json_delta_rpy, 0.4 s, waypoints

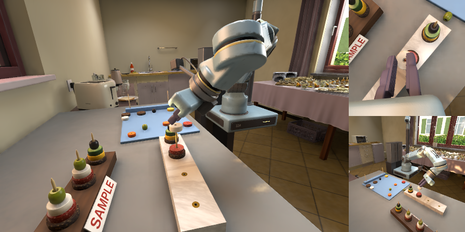R 535 -480 138, -48 -47 -74, -70 71 0, 16. Camera 903 -577 269, -92 22 -32, 24 97 -4

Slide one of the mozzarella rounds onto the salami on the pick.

{"arm": {"position": {"x": -0.4, "y": -0.3, "z": 0.5}, "rotation": {"roll": 0.0, "pitch": 0.0, "yaw": 0.4}, "grip": 0.17}}
